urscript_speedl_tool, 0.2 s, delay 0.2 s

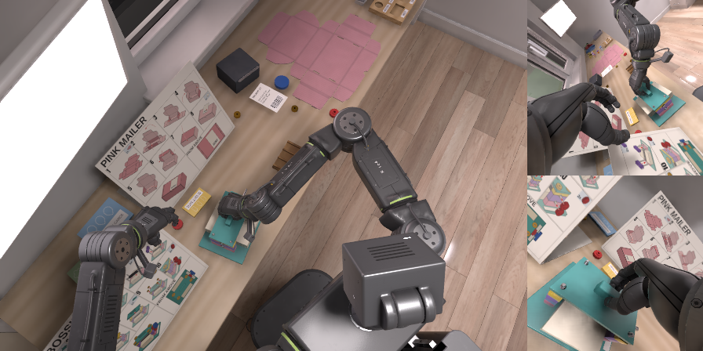R -73 1058 309, 0 100 0, -92 0 39, 10, tips 13 27 104, 19 50 105, 6 50 105, -8 35 47, -18 35 43. L -211 854 212, 0 100 -1, -49 -1 -87, 40, tips 12 -13 104, 20 -66 105, 6 -66 105, -8 -34 55, -18 -33 50. Base. Camera 1178, 2 92 38, 100 -2 0

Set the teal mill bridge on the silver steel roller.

speedl(in_tool([-0.004, -0.001, 0.012, 0.00, 0.00, 0.00]), a=5) # right
rq_move(255) # right
set_thumb([0.000, 0.000, 0.000]) # right
set_index([0.000, 0.000, 0.000]) # right
set_middle([0.000, 0.000, 0.000]) # right
set_ring([0.000, 0.000, 0.000]) # right
set_little([0.000, 0.000, 0.000]) # right
speedl(in_tool([0.000, 0.000, 0.000, 0.00, 0.00, 0.00]), a=5) # left
rq_move(129) # left
set_thumb([0.000, 0.000, 0.000]) # left
set_index([0.000, 0.000, 0.000]) # left
set_middle([0.000, 0.000, 0.000]) # left
set_ring([0.000, 0.000, 0.000]) # left
set_little([0.000, 0.000, 0.000]) # left
set_base([0.000, 0.000, 0.00])
